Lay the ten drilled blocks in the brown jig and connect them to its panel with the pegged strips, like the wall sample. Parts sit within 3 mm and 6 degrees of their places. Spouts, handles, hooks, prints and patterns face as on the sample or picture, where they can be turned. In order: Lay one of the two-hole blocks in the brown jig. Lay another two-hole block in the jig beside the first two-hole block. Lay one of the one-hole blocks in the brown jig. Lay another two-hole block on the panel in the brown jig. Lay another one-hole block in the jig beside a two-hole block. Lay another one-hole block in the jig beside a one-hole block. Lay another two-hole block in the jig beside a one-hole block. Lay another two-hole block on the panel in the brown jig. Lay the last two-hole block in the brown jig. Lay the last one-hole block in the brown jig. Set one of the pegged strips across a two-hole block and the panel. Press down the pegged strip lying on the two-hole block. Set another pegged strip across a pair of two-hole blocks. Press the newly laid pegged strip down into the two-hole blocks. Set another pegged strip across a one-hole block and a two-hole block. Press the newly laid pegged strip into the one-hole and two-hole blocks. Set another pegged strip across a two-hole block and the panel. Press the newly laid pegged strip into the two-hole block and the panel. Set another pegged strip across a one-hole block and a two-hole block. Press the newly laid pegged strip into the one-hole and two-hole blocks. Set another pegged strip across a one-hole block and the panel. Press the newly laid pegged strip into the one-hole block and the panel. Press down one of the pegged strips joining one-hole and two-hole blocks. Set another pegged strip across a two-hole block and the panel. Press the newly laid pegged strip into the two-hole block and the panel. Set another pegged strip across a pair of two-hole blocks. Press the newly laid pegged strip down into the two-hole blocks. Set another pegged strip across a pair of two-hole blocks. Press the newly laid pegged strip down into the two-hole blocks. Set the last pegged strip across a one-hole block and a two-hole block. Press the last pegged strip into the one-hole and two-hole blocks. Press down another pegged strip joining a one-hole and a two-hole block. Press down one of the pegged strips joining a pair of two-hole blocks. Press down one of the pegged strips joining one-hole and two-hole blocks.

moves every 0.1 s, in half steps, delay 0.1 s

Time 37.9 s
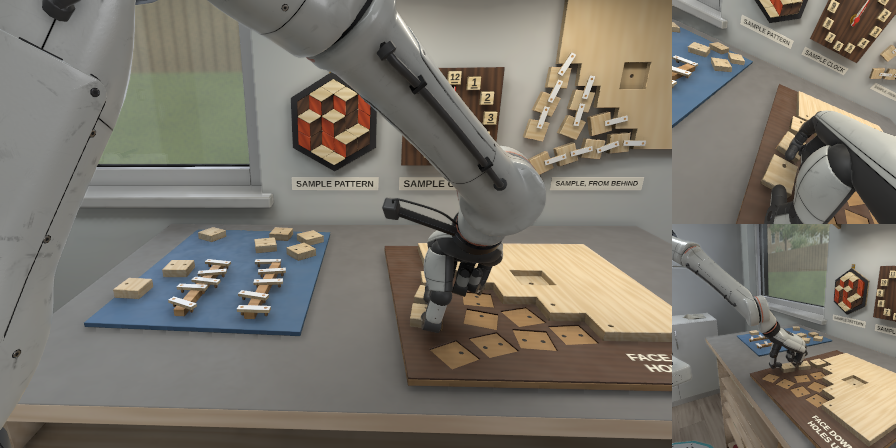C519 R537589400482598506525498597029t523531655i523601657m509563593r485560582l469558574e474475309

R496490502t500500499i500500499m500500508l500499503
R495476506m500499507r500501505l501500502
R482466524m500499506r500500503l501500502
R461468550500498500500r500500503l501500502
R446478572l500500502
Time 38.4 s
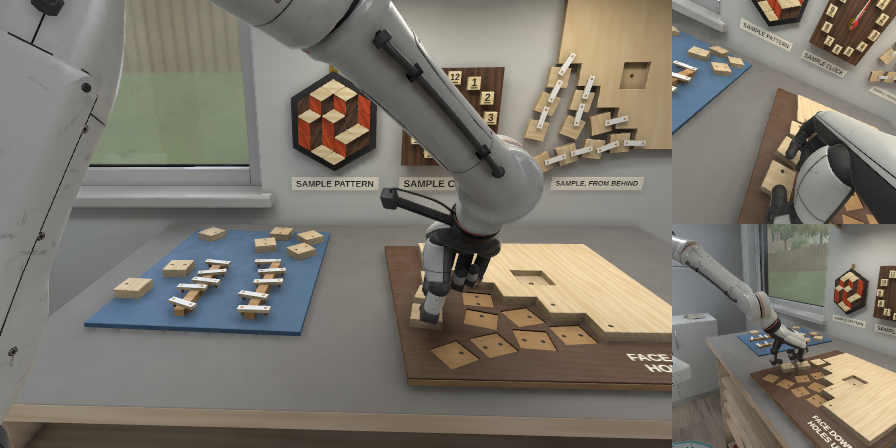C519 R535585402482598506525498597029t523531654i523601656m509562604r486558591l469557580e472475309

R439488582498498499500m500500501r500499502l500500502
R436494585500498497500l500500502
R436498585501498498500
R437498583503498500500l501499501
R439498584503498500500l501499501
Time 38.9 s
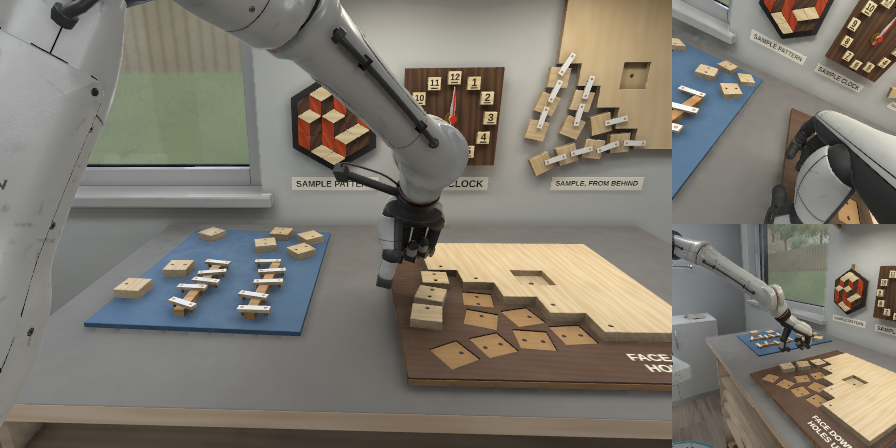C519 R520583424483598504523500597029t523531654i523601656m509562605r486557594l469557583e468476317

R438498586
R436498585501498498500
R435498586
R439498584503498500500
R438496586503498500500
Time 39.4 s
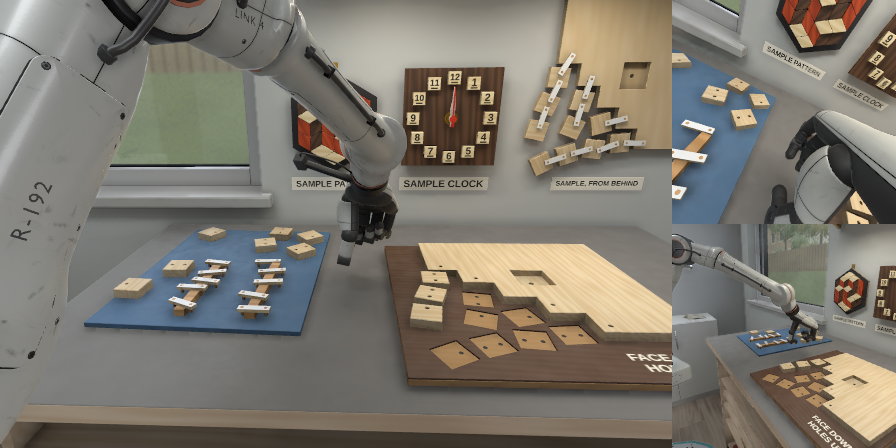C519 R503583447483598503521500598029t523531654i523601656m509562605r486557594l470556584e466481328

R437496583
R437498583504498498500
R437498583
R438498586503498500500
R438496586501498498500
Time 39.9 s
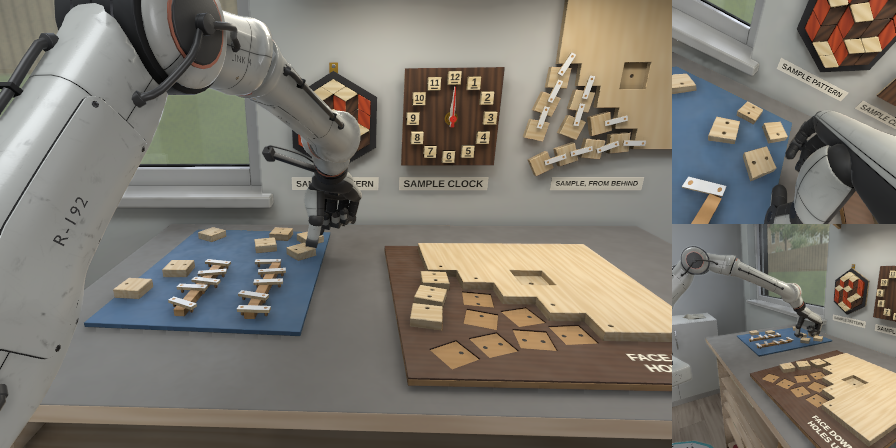C519 R486583470484599503519500598029t523531654i523601656m509562605r486557594l470556584e462490342

R439498584
R437498583
R441502578503498500500
R446506575
R458512561
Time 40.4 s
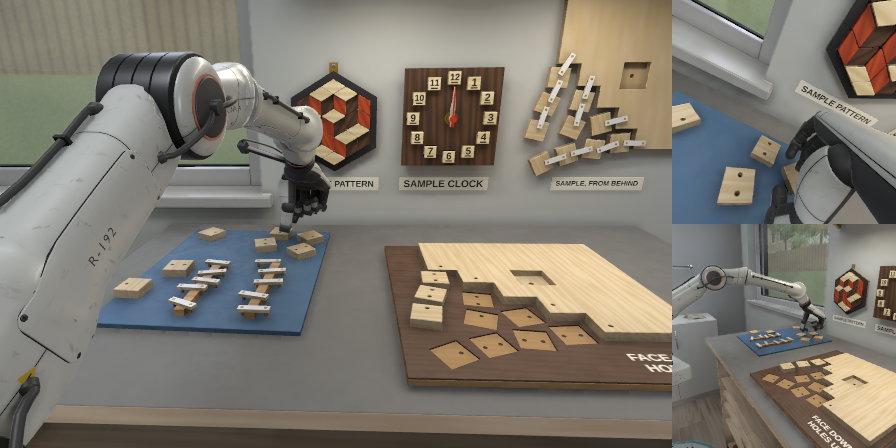C519 R468583495484599502516501599029t523531654i523601656m509562605r486557594l470556584e456512361

R474518536
R488514519
R496506505503500500500
hold
hold
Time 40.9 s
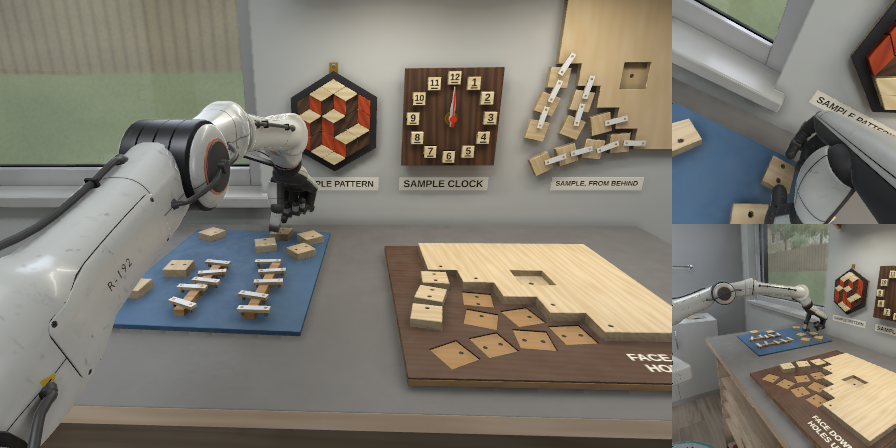C519 R463587503485599502516500599029t523531654i523601656m509562605r486557594l470556584e455520365

R501498498
hold
hold
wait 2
R501496496
hold
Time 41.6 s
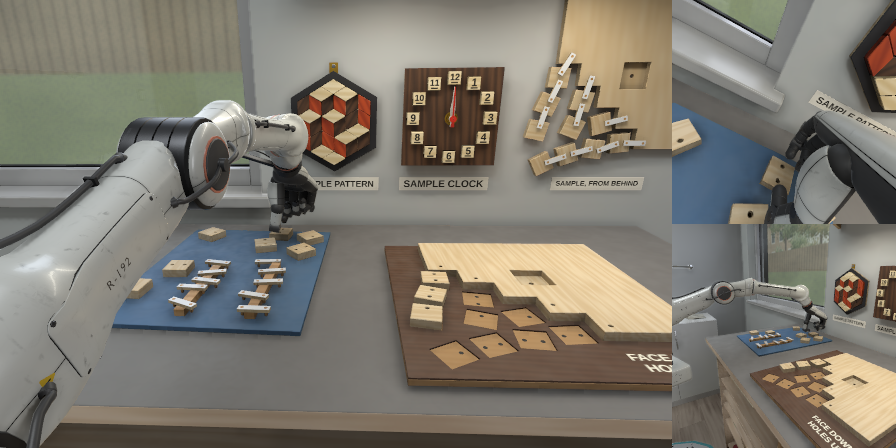C519 R463587503485599503516500599029t523531654i523601656m509562605r486557594l470556584e455520365

hold
R500498497
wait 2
R500504503
R499510507
R501514506500498500500
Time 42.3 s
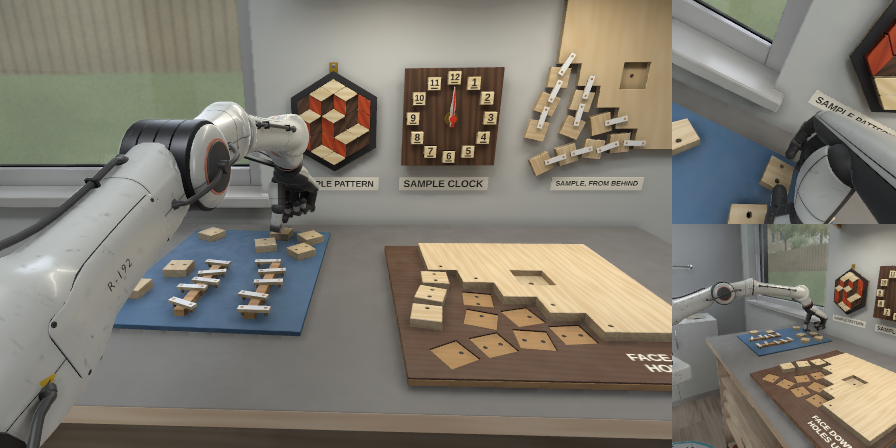C519 R463588504485599503516500599029t523531654i523601656m509562605r486557594l470556584e455523366

R500512500
R500508497
R500506497
R500502497
hold
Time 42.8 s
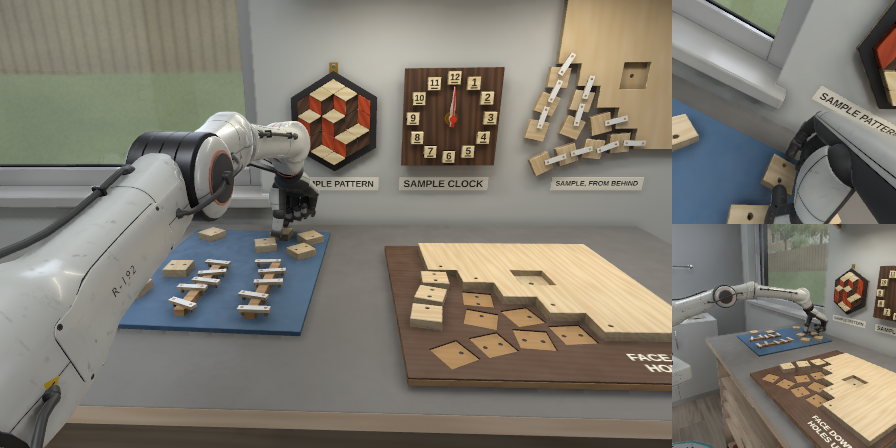C519 R463591504484599503515500599029t523531654i523601656m509562605r486557594l470556584e456524367

hold
Rt500506500i500497500
Rt501508500i501495500
hold
Rt500501500i500499500
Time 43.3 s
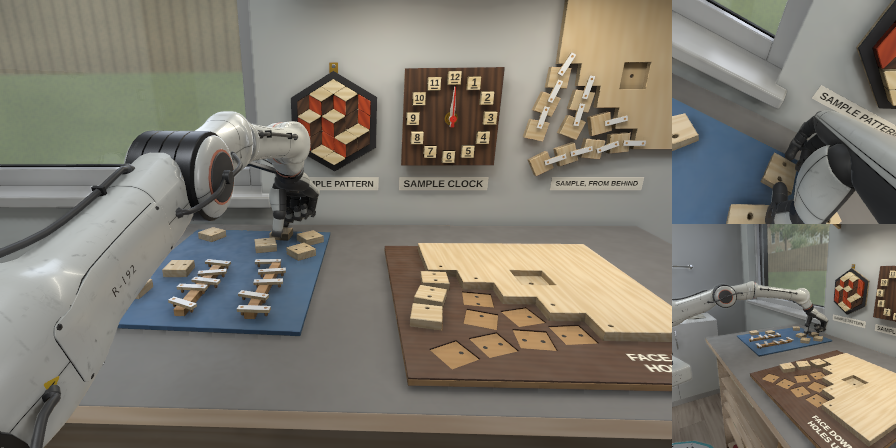C519 R463590504484599503515500599024t524535655i524600657m509562605r486557594l470556584e456524367

Rt500503499i500496499m500500498r500501498l501500499
Rt500506497i501493497m500499495r500500496l501501496
Rt500508497i501491497r500500496
Rt501508497m500500495r500500496l501501496
Rt501509497m500500495r500500496l501501497
Rr500501496l501501497
Rm500500496r500501496l500501497
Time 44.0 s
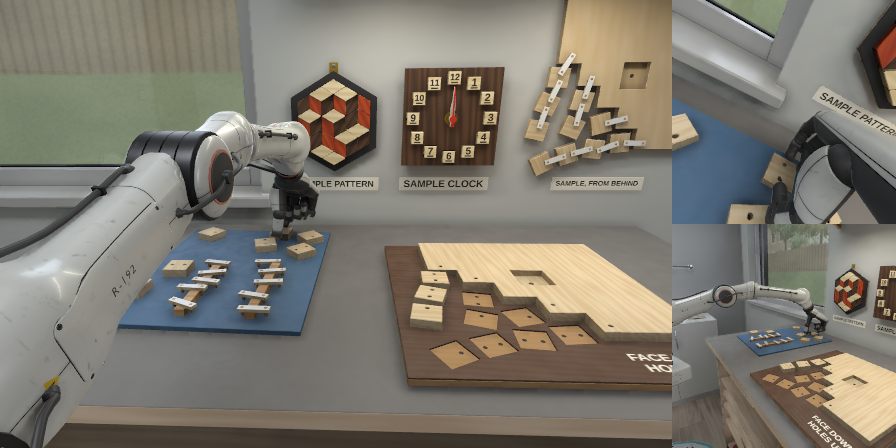C519 R463591504484599503515500599024t524535655i523599656m509562597r486557588l470557578e455524367

R500494497m500500496r500501496l500501497
R500480497
R503464492m500500496r500501496l500501497
R521452476
R545450456500502500500m500501497r499501497l500501498
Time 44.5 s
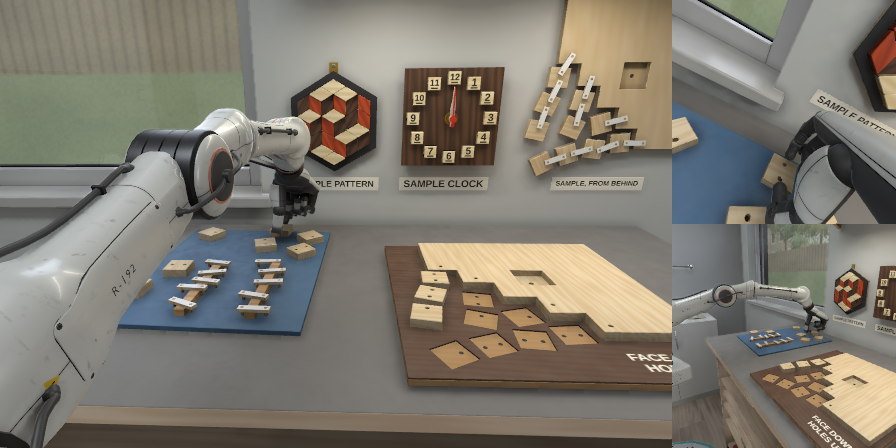C519 R464586503485599503515500599024t524535655i523599657m509562592r486558582l469559574e456520365

R564460441
R574478431m500502498r499502499
R578492429
R577496431500502500500
R579498428
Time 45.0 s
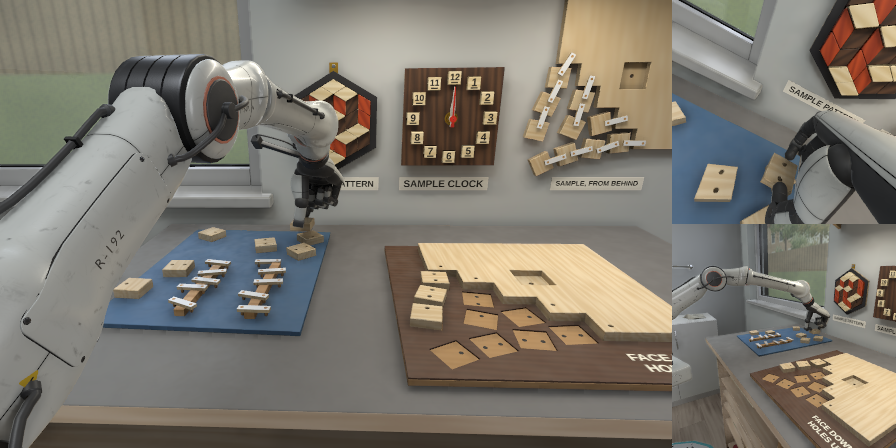C519 R480579489485599504516499599025t524535655i523599657m509564589r485560580l469560573e461504355

R578498426
R578498426
R575498430
R579498428497502500500
R579496428
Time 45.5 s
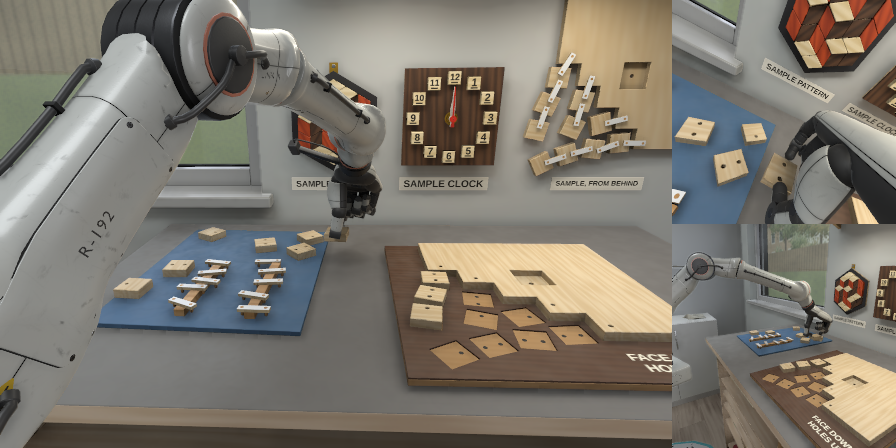C519 R504580469485599505518498598025t524535655i523599657m509564589r485560580l469560573e470492341

R578496429
R578498429500502500500
R578500426
R577496428
R579496428
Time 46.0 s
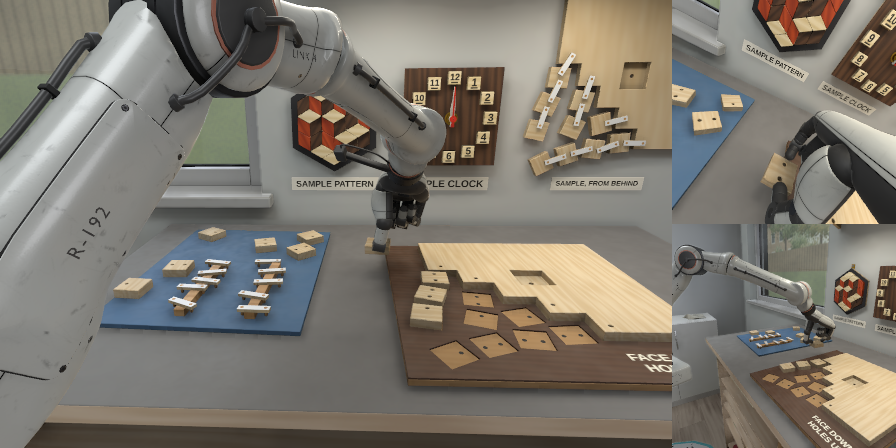C519 R526580450485599505519498598025t524535655i523599657m509564589r485560580l469560573e477488332

R578498429498502499500
R575498430
R575498430
R578498429
R574500431499502502500
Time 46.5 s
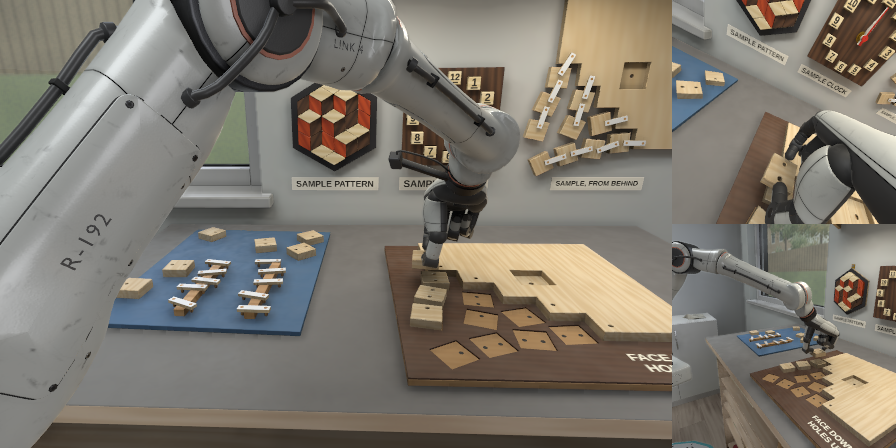C519 R545579433485599505520498598025t524535655i523599657m509564589r485560580l469560573e483488326

R569506435
R561512441
R541520461
R520522480
R506516492
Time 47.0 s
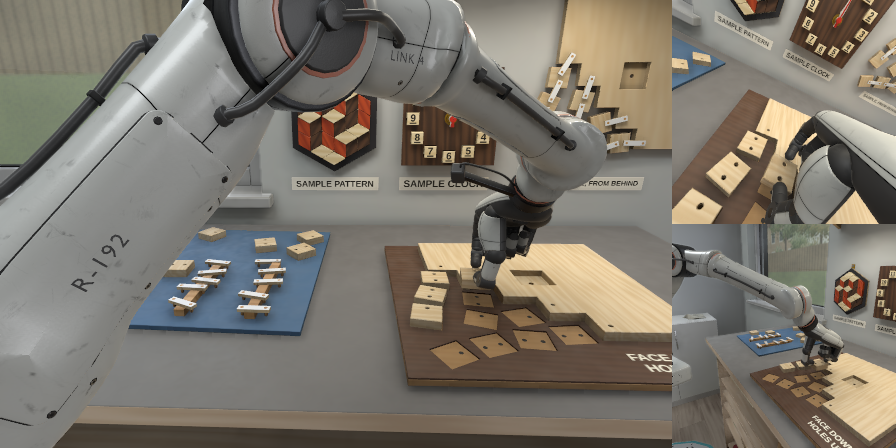C519 R563583417484599506521498598025t524535655i523599657m509564589r485560580l469560573e492492322

hold
hold
hold
hold
hold
R497498500
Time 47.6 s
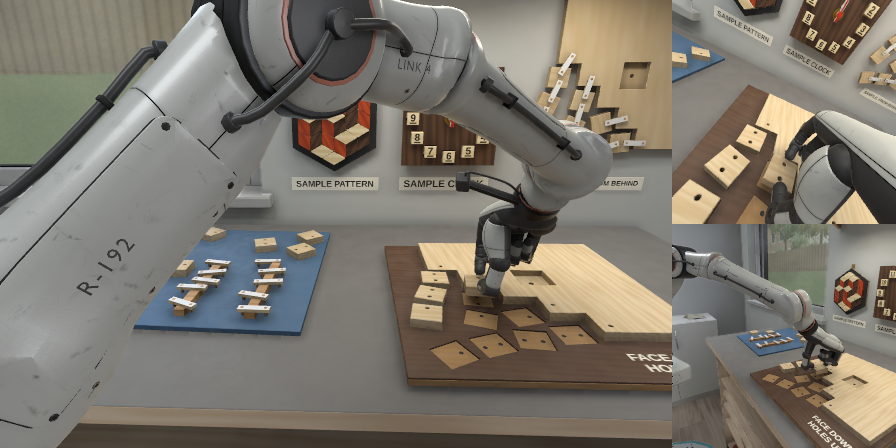C519 R564584417485599505521498598025t524535655i523599657m509564589r485560580l469560573e492492322

hold
hold
hold
R500510500502502501500
R500522500503502505500
R498522499t500509498i502491497r500501499
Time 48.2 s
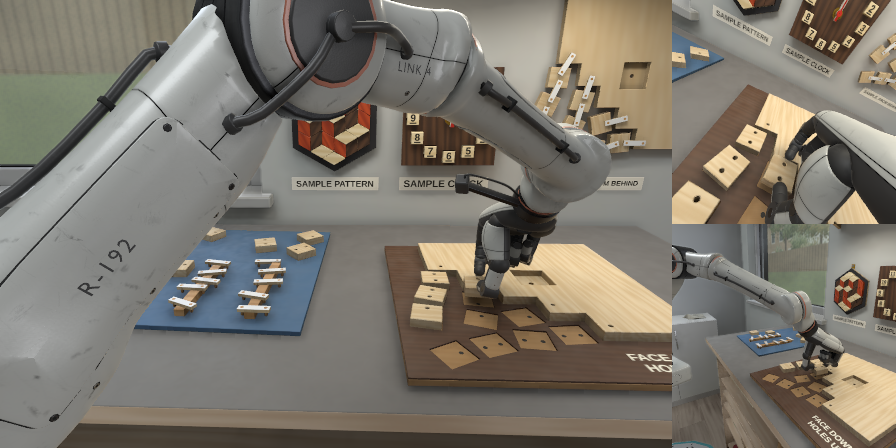C519 R564587417483598506522498598025t524535655i523599657m509564589r485560580l469560573e493493322

R498514499
R498508499
R498506499
R498502499
hold
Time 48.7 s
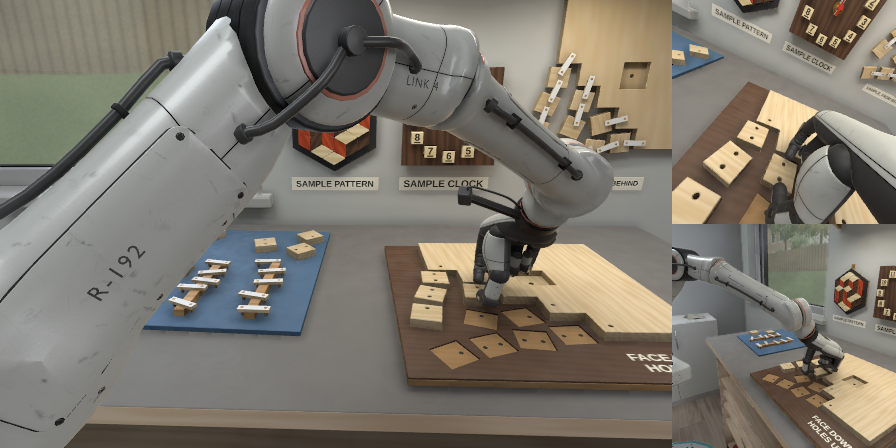C519 R564589417482598507522497597025t524535655i524599656m509564589r486561580l469560572e494494322

hold
Rt500505499i500496499
Rt500501500i500499500
Rt500499500i500501500
Rt500498500i500502500
Rt500497500
Rt500498500i500502500
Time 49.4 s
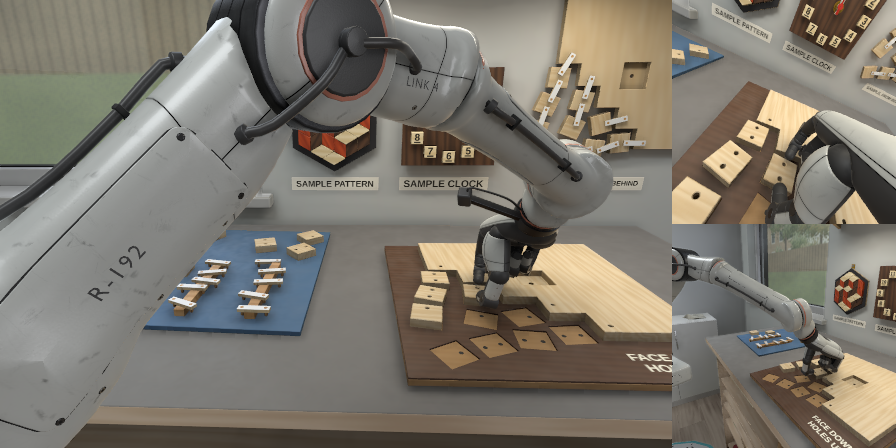C519 R564590417482598507522497598026t523534655i524600656m509564589r486561580l469560572e494494322

hold
hold
R496490499500498500500i500502501
R490474500500496500500
R469462501501490498500t500499500i499500500m500499505r500498503l500499502
R438464505501480498500m500499508r501497509l500497507
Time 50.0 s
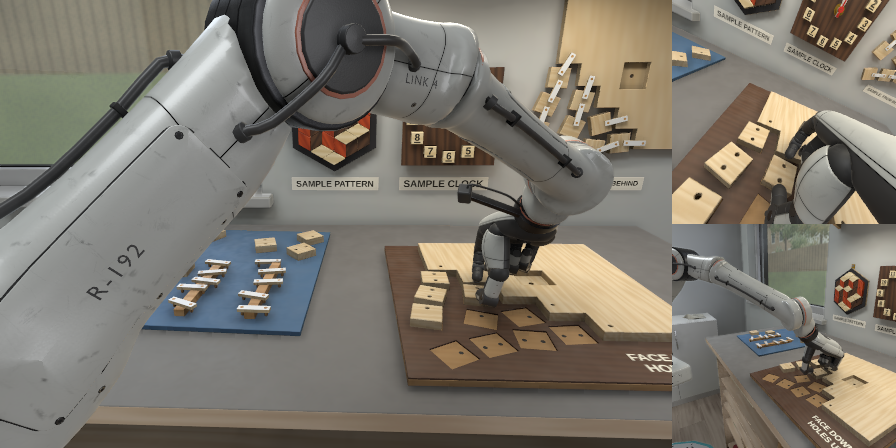C519 R563586417482598507520497598030t523532655i524603657m509564589r486561580l469560572e492492322

R411476507500474500500t500500499m500499508r501499507l500498505
R397486508500470500500m500500509r500499504l501498507
R391494509500468500500m500500508r499500503l500500504
R390498511500468503500m500499507l501500502
R394498509500470503500r500500503l501500502
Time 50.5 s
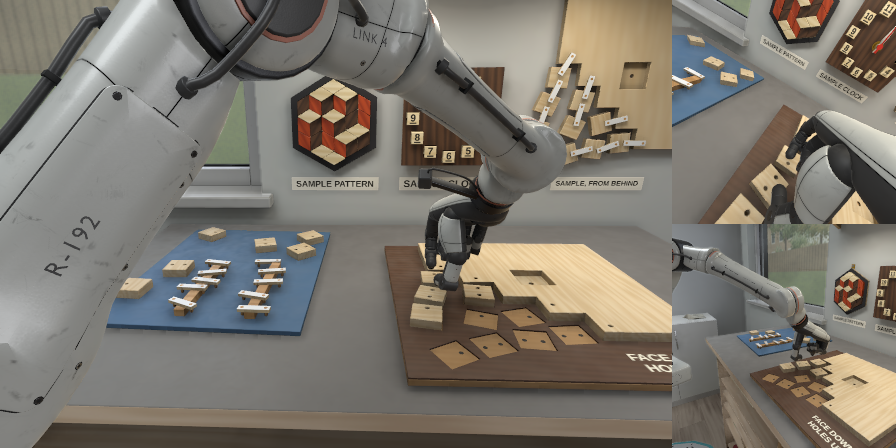C519 R538582419483599503494496600028t524532655i523602657m509563603r486558589l469557581e482484321

R393498507499468502500r500500503
R389498509499468502500r500500503
R393500510502468501500r500500503l500499502
R390500508502468501500r500499502
R393498507499470502500
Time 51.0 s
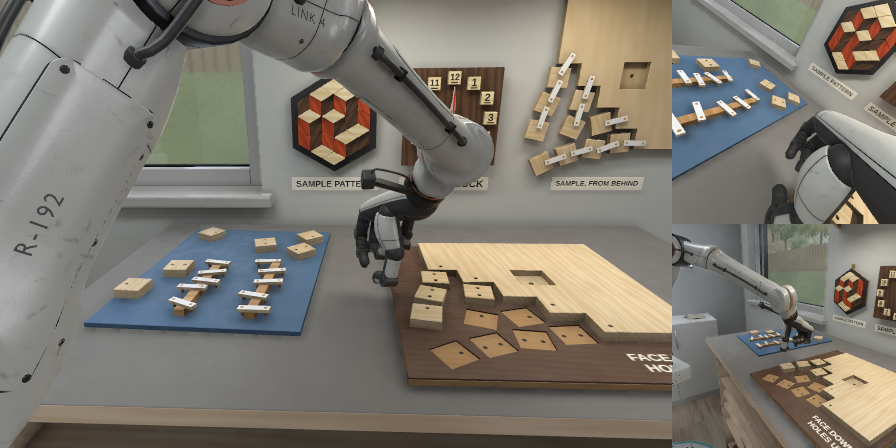C519 R509582422484599499465495594028t523532654i523602657m509561605r486558593l470556584e473480322

R393498507499470502500
R391498509502468501500
R391498509502468501500l501500500
R393498507499470502500
R391498509499470502500
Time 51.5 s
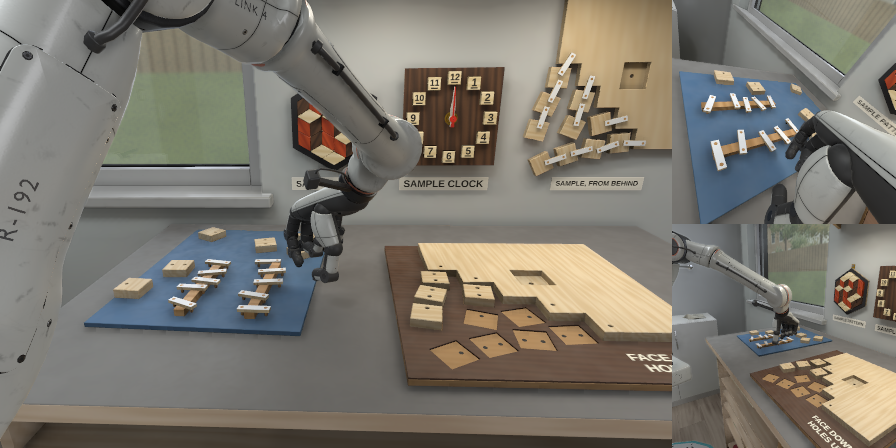C519 R480582424485599494440496580028t523532654i523602657m509561605r486557594l470556585e464478324

R391498509502470501500
R394498509502470501500
R394498509500470500500
R391498509500468500500
R393498507500468500500
